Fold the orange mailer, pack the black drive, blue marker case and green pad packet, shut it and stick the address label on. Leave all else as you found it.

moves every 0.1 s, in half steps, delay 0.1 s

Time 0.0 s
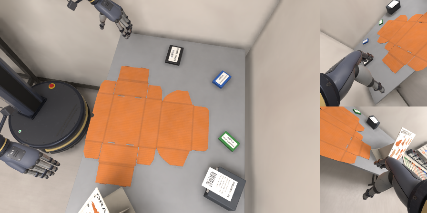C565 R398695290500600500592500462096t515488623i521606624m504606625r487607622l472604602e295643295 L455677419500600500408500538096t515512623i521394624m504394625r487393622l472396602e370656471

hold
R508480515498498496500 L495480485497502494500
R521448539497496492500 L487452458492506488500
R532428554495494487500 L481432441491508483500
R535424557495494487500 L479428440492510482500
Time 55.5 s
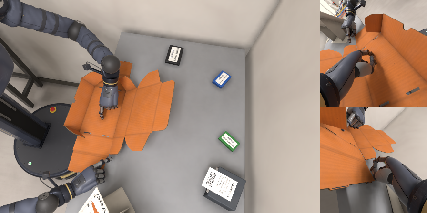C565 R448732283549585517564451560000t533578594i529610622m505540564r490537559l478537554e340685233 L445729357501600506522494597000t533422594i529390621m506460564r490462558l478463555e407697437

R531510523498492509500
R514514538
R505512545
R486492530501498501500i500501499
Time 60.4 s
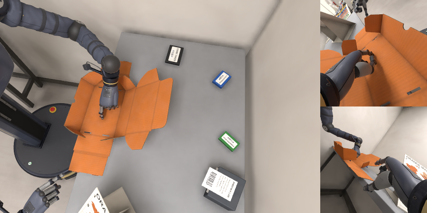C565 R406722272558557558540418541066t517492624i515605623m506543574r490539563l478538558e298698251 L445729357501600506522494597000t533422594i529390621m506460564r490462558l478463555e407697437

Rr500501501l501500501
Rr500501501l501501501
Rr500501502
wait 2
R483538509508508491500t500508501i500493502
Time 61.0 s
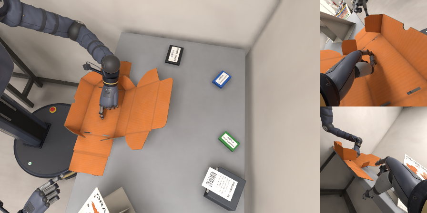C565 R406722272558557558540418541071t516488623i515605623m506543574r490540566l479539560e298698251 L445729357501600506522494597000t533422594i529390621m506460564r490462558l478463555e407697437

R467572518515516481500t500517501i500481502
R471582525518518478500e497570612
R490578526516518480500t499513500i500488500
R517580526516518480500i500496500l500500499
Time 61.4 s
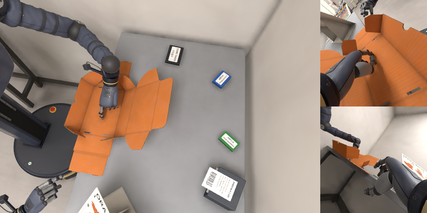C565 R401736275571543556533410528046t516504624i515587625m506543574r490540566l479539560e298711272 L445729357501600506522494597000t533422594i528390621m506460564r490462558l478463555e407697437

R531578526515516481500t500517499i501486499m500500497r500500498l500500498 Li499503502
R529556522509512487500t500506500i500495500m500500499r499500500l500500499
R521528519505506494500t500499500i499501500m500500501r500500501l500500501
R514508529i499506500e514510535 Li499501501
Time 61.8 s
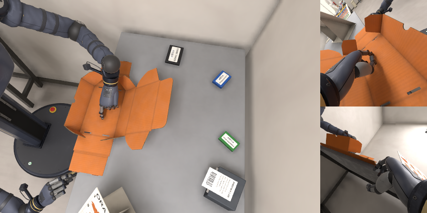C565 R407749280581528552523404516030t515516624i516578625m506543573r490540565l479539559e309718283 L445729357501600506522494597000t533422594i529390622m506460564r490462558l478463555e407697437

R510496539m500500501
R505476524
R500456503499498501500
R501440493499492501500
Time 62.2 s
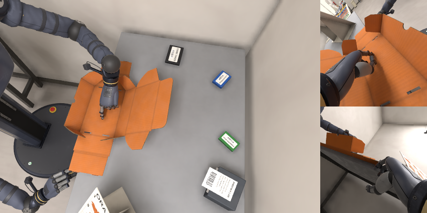C565 R408746286581528552523404515037t515511624i515583625m506543574r490540566l479539560e306718288 L445729357501600506522494597000t533422594i529390622m506460564r490462558l478463555e407697437

R504434496500486503500 Li498502500
R509430502499482504500e484486461
R516432509497482503500e493486455 Li499500499
R525438512496476504500 Li498502500
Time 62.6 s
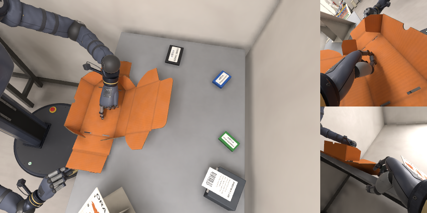C565 R409731287574531560524405520037t515511624i515582625m506543574r490540566l479539560e303715280 L445729357501600506522494597000t533422594i529390621m506460564r490462558l478463555e407697437

R530444512493468507500i500502500
R532450513492464509500
R535454516492464509500i500502501 Li499503501
R535458518489466509500 Li499504501
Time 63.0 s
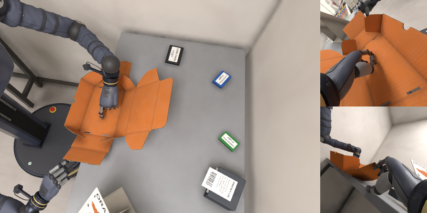C565 R415718291553539575523408532038t515510624i515583625m506543574r490540566l479539560e313713265 L445729357501600506522494597000t533422594i529390621m506460564r490462558l478463555e407697437

R535462521488466508500
R536464525486466506500 Li498503501
R538466527485470508500 Li498502501
R538466535483480509500
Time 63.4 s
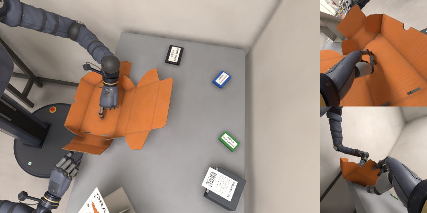C565 R421711296534548581518412544038t515510624i515583626m506543574r490540566l479539560e329709255 L445729357501600506522494597000t533422594i529390620m506460564r490462558l478463555e407697437

R540464545482490508500e550482475 Li498502502
R540468551482494505500i500502499e549484483
R540474554485496505500e549488491 Li498504502
R532482560485496505500
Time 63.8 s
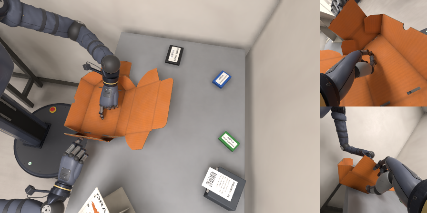C565 R429705306524560576518420557037t515510624i515583625m506543574r490540566l479539560e341705252 L445729357501600506522494597000t533422594i529390621m506460564r490462558l478463555e407697437

R521488563482494505500
R515500563479492505500
R515510557478492507500 Li499503501
R513522545478492507500
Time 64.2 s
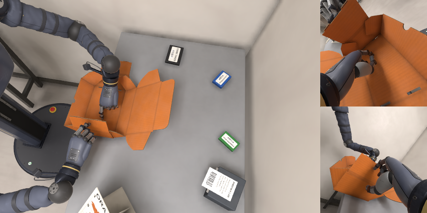C565 R433704319518571568518430569038t515510624i515584625m506543574r490540566l479539560e350703252 L445729357501600506522494597000t533422594i529390621m506460564r490462558l478463555e407697437

R510524528482492505500
R501504501497500500500
R495484476515508495500
R488480454525510493500i501500500
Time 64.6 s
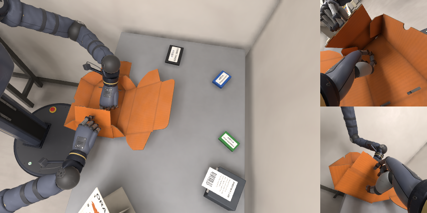C565 R434706322515576563517435574038t515511624i515584625m506543574r490540566l479539560e351703252 L445729357501600506522494597000t533422594i529390621m506460564r490462558l478463555e407697437

R486488438525510493500 Li498504502
R483502433522508493500
R478514433520506494500
R468524435520506494500i499500501e446506499
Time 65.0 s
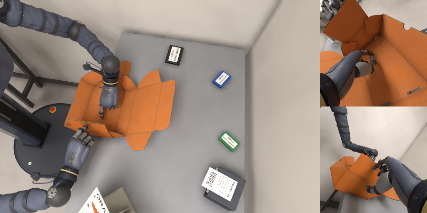C565 R431704310523563574518422560038t515510624i516584625m506543574r490540566l479539560e341706252 L445729357501600506522494597000t533422594i529390622m506460564r490462558l478463555e407697437

R459532435520508494500 Li499503501
R455540442520512494500
R457542455520520494500
R462542465518526492500
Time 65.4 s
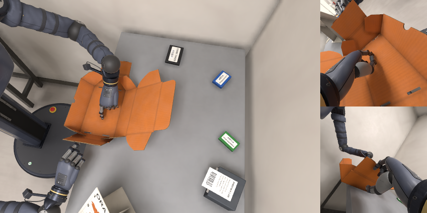C565 R422710297532550580519413547038t515510624i515584626m506543574r490540566l479539560e326708255 L445729357501600506522494597000t533422594i529390622m506460564r490462558l478463555e407697437

R465540473515532492500i500500499
R467540477512534492500
R467542480510534493500 Li498503501
R470548483510536493500
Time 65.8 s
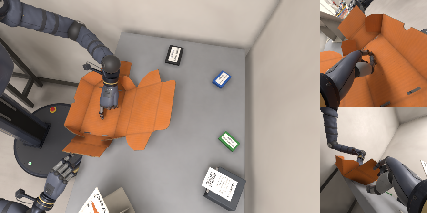C565 R415718290554539575523408532038t515510624i515583625m506543574r490540566l479539560e311712266 L445729357501600506522494597000t533422594i529390622m506460564r490462558l478463555e407697437

R473548485510534493500
R483530492505520494500
R496510499501506499500e490500507
Li499504501
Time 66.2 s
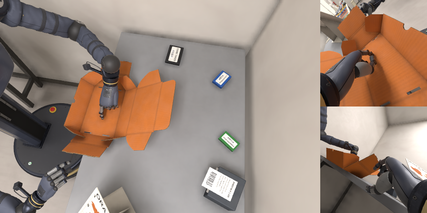C565 R411726288569532564523405522038t515510624i515584625m506543574r490540566l479539560e304714276 L445729357501600506522494597000t533422594i528390621m506460564r490462558l478463555e407697437

hold
R500502494 L499506501
R496500466 L500490503
R492500441 L500472506
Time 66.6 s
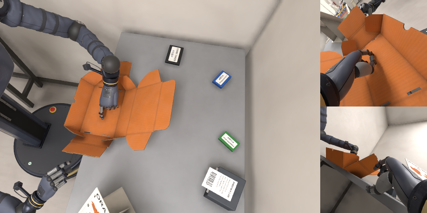C565 R411726286569532565524405522038t515510624i515584625m506543574r490540566l479539560e304714274 L445729357501600507522493597000t533422594i528391621m506460564r490462558l478463555e407697437

R493500455 L497454524492498500500i500501500
L491448548477498504500i501497499
L490450564472498507500
L491454560472498507500
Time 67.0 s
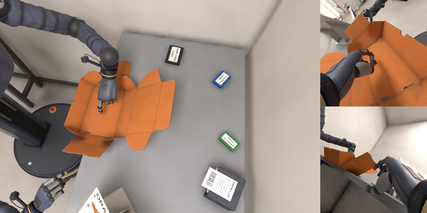C565 R410726279569532565524405522038t515510624i515584625m506543574r490540566l479539560e305713272 L444719364500600497521503598000t533422594i528392622m506460564r490462558l478463555e403695447

L494472536482498505500
L498490509
hold
hold
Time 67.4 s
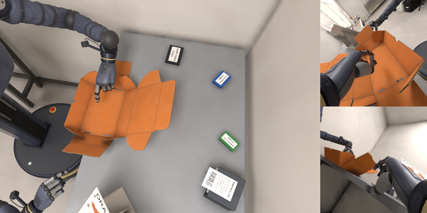C565 R410726279569533565524405522038t515510624i515584625m506543574r490540566l479539560e305713272 L443714369498599486520514597000t533422594i528391621m506460564r490462558l478463555e400695452

hold
Lt499507508i498500501m500500501
L500500500t497528524i494501502m500499503r500500502
Lt491555531i491503502m500499505r500499503l500499501
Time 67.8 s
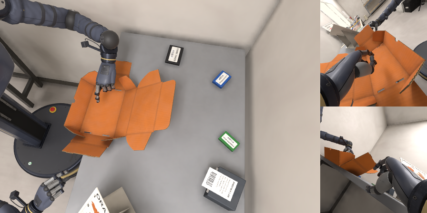C565 R410726279569533565524405522038t515510624i515584625m506543574r490540566l479539560e305713272 L443714369498599486520514597000t533426599i527390622m506460564r490462558l478463555e400695452

Lt485577521i492504502m501498508r500498506l501500501
Lt487557508i493503501m501498507l501499504
Lt490537496m500498505
Lt495516496i497501500r500500502
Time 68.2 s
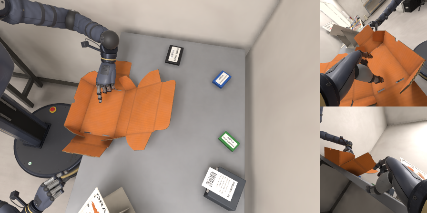C565 R410726279569533565524405522038t515510624i515584625m506543574r490540566l479539560e305713272 L443714370497599486520514597063t517504625i516394624m506457573r490460565l479462558e400695452

Lt498509498r500500502
Ll500499501
hold
hold
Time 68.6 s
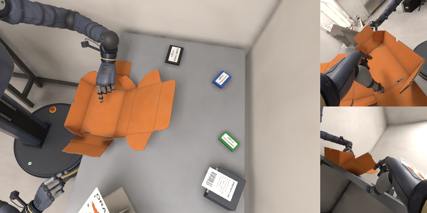C565 R410726279569533565524405522038t515510624i515584625m506543574r490540566l479539560e305713272 L443714369498599486520514597071t515512623i515396624m506457574r490460566l479461560e400695452

hold
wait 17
R505486510508500512500t500493500i500506500 L484498496494514497500
R512474519514502526500t500487500i500513500e477486487 L467494491489528498500
R518472522517502532500 L461492492487534496500
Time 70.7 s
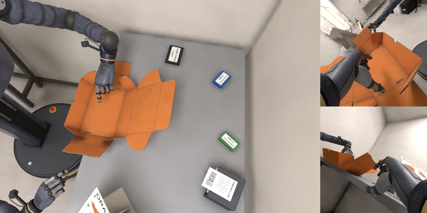C565 R411723281566536566533407517047t515504624i515590625m506543574r490540566l479539560e303712271 L439714368497598482530518594071t515512623i515396624m506457574r490460567l479461560e400695452

R521474519517502532500i500506500 L464492491486534495500
R525478515517502532500 L466494490484534496500
R529482513517502532500 L464496491486534498500
R532486513515502531500 L463496490487532496500
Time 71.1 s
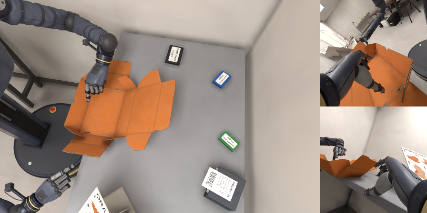C565 R416719285557543570555417506057t515498624i515596625m506543574r490540566l479539560e302709265 L431712366495596473553526581071t515512623i515396624m506457574r490460567l479461560e399697450

R534490513515500531500e517478453 L460496490487532496500
R536494511517500532500 L460496490487534496500
R539496511517502532500 L460496490487534496500
R540500513515502531500 L463498490487534496500
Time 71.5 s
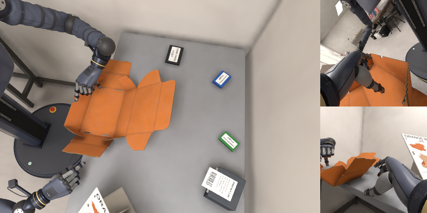C565 R424717289545546576575434495057t515498624i515596625m506543574r490540566l479539560e307704254 L421711363490593464574531559071t515512623i515396624m506457574r490460567l479461560e399698448

R540502513515502531500 L466502490486534498500
R540506513517502532500 L473508491486532498500
R540508513517502532500 L478512491487532496500
R540510513517502532500 L490522493490526496500
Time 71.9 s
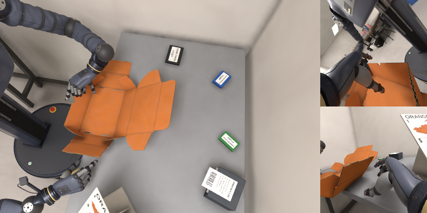C565 R432719292536546581587453489057t515498624i515596625m506543574r490540566l479539560e317699245 L416712361484590459586533539071t515512623i515396624m506457574r490460567l479461560e399700444

R540512513514502532500e559462454 L498532496491518498500
R540512513514502532500e563462458 L500544500496510499500
R540512513517502532500e564466466 L501548501
R540514513517502532500e564468475 L511534500
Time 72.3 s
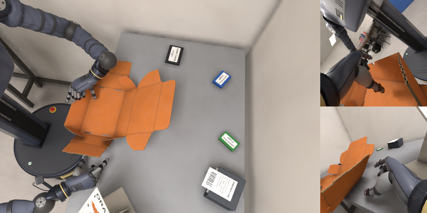C565 R440721295525543587596477483057t515498624i515596625m506543574r490540566l479539560e330692237 L416721361481588457589534530071t515512623i515396624m506457574r490460567l479461560e398703442

R540514510514502532500 L520516496
R540512507514500532500 L524508495
R537510504515502531500 L521510495
R524504503509502519500 L514516497
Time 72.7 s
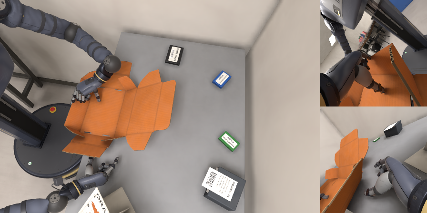C565 R449724297516538591598502481057t515498624i515596625m506543574r490540566l479539560e344686234 L420724360481588457589534530071t515512623i515395624m506457574r490460567l479461560e400702439

L508520500499498501500
L506520500492490506500
L508516497485482510500i501500500
R504504498 L510514495479476514500
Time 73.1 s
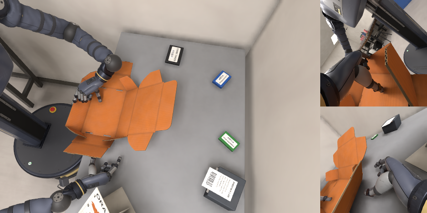C565 R449724297516537591598505481057t515498624i515596625m506543574r490540566l479539560e345685234 L421724360484586451587536534070t512510623i516393623m506457574r490460567l479461560e398703441

L508512494479474514500t504503499i500501500
L507512493481474512500t506504499
L505512491481474512500t508504499i498501500
L507510490486472515500t510503500
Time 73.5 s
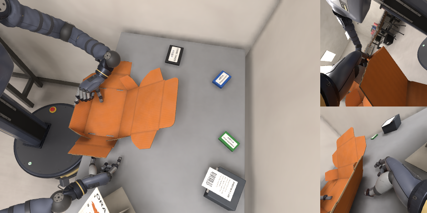C565 R449724297516538591598505481057t515498624i515596625m506543574r490540566l479539560e345685234 L423723358491577437577545544071t508512622i518396624m506457574r490460567l479461560e389707445

L510510490495474517500t511502500i496499499
L507512493499484513500t511502500i497498499
Lt515502500i497497499
Lt517502499i498496498
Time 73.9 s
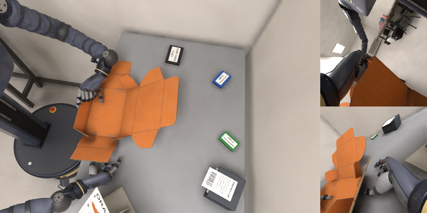C565 R449724297516538591598505481057t515498624i515596625m506543574r490540566l479539560e345685234 L424722357495576435570549552069t508510622i515396624m506457574r490460567l479461560e386708446

L500514497499498507500t519501500
L499514499t518500500
Lt515499501
Lt513499500
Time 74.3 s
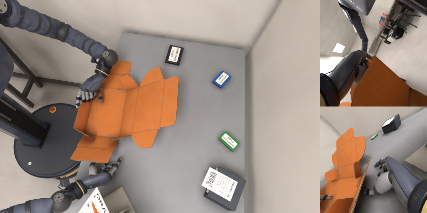C565 R449724297516538591598505481057t515498624i515596625m506543574r490540566l479539560e345685234 L425722357496576435570549552069t510509623i514393623m506457574r490460567l479461560e386708446

Rl500499499 Lt512499500i500501500
Lt510499500i500501501
Lt510499500i501501501
Lt509499500
Li501503501
R506500505500498500500l500501501 L497512497500498508500
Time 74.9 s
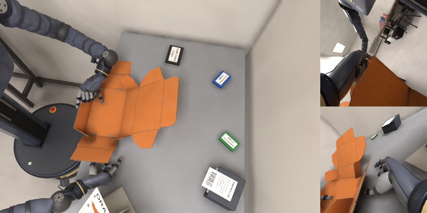C565 R449724297516538591598505481057t515498624i515596625m506543574r490540566l479538559e345685234 L425723357495576435569549552069t508509622i515392623m506457574r490460567l479461560e386708446

R521502519500494500500 L498512496502492510500i500503501
R535504530500492500500 L500510494505488510500
R541504532499492499500 L501510493506488511500
R537504531499492501500 L502510491506488511500
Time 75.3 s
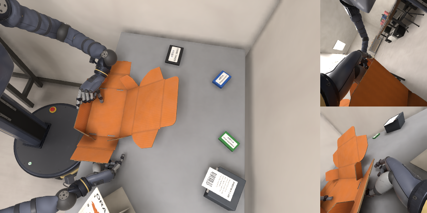C565 R454724301512538592599505485057t515498624i515596625m506543574r490540566l479539560e352687237 L425723356497577437565550558068t507509622i516394624m506457574r490460567l479461560e385708446

R522500526500492511500 L504510493506486511500
R512494519502494521500 L503510494506486511500i499502500
R508492518502496524500l500499500
R508490521501496523500 Li499502500
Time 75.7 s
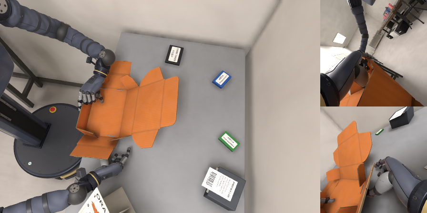C565 R458723307503538592598515491058t514497624i515596625m506543574r490540566l479539560e361683238 L426723355499580440558549565066t507508622i516396624m506457574r490460567l479461560e385708447

R508490524499492521500 Li499502500
R509490525499490518500t502500501e541472505 Li499503501
R510492528499488516500l500501500 Lt511500501i499504501
R510494528498484511500 Li499505501
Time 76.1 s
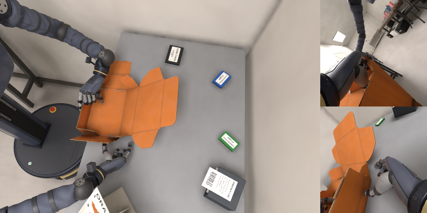C565 R459721312492538592596529497058t513497624i515596625m506543574r490540566l479538560e369677239 L426723355500580440558549565065t507508622i516398624m506457574r490460567l479461560e385708447

R507494528496482504500t503500500 Li499505501
R505492524494482497500 L499512499i499505502
R499494518495484493500t503500500 Lt510500501i499506502
R496494513497488489500t503500500
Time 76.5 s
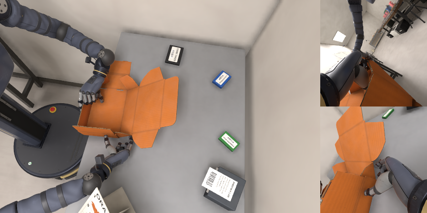C565 R459720318478541589595530510057t514497625i515596625m506543574r490540566l479539560e374677243 L426723355500580441558549566064t507509622i515403626m506457574r490460567l479461560e385708447

R489492509501492484500t503500500 Lt509500500i499504500
R482490508505496480500 Lt507499501i499501500
R476492505506498479500 L497514497496500507500t508498501i499500500
R473492505506498479500 Lt509498501i500499500
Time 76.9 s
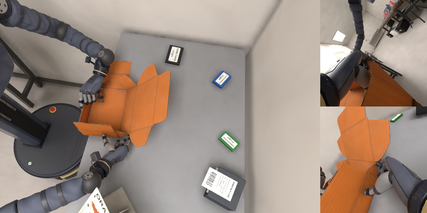C565 R457718319480542588597518514057t516498625i514597625m506543574r490540566l479539560e370680241 L426723355500581441558548566063t507509622i515404626m506457574r490460567l479461560e385708447

R472494507508500483500t501499500i501499501 Lt510498501
R471496508509502487500 Lt511499501i500499499
R469498510508504491500i502497501
R472498507505506494500i502498501 Li500499499
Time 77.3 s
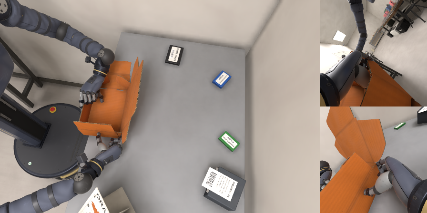C565 R451717320485539591599506514058t516498625i514599625m506543574r490540566l479539560e362684239 L426723355500581441557548566063t508508622i515403626m506457574r490460567l479461560e384708447

R483500506t500504500i501495501m500500499r500500499l500500499
Rt500509501i500490502m500500497r500500497l500500497 Li499500500
R499502507503500500500t500510501i500489502l501500497 Lt510500501
Rt500507501i500492501m500500497r500500497 Li498502501
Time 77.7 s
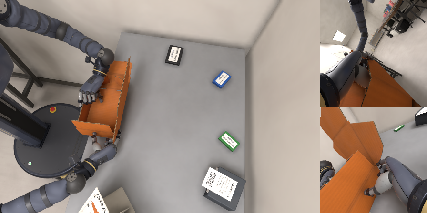C565 R448716320488538592599504512056t514499624i515595626m506543572r490540564l478540558e360685239 L426723355500581441558548566062t509507623i517402625m506457574r490460567l479461560e385708447

Rm500500497r500500497l501501498 Li498503501
Rm500500497l500500498
Rm500500497r500500497l500500498 Lt511501500i498503500
Rm500500497l500500498 Li498502500
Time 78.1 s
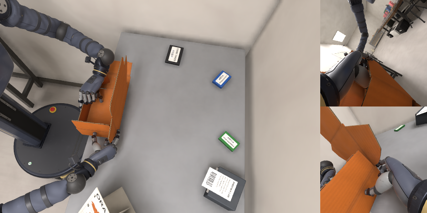C565 R448716320487537592599504512054t514499625i514594626m506543569r490540561l479540555e360685239 L426722355500581441558548566062t509507623i516403626m506457574r490460567l479461560e385708447

Rm500500497r500501498l500501498
Rt502504500i501498500m500501498 Lt510501500
Rt502503500i501499500m500501500r499502499 Li498502500
Rm500500502r499501501l500500501 Lt509500500
Ri500497500l500499502 Li498502500
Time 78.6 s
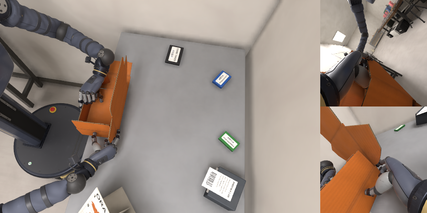C565 R448716320487537592599504512055t514499624i515594626m506544566r490542559l478541553e360685239 L426722355500580441558548566063t509508622i516403626m506457574r490460567l479461560e385708447

Rm500500502r500499502
Ri500498500m500500502r500499502l501499502 Lt509500501
Rm500500502
Rt501502500i500499500m500500502r500500502 Lt510500501i498503501
Rm500500502l500500501
Ri500499500m500500502r500500502
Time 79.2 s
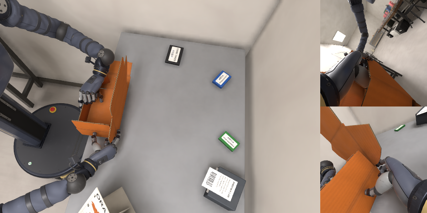C565 R448716320487537592599504512055t514499624i514594625m506544570r490541562l479539556e360685239 L426723355500580441558549566063t509508622i515403626m506457574r490460567l479461560e385708447

Rl500500501
Rm500500501l500500501 Li498502500
Ri501500501m500500501r500500501 Li498501500
Rl501500501 Li499500500
Rm500500501
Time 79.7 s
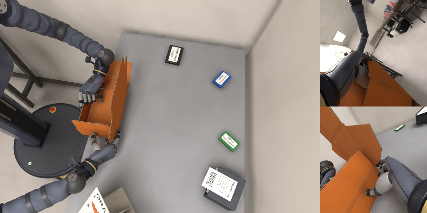C565 R448716320487537592599504512056t513499624i515595626m506544572r490541564l478539558e360685239 L426722355500580441558549566063t509508622i515403626m506457574r490460567l479461560e385708447

Ri500498500 Li499499499
Rt502502501 Li499499499
Lt510501501i499498499
Ri500499500r500500501
Li500498500
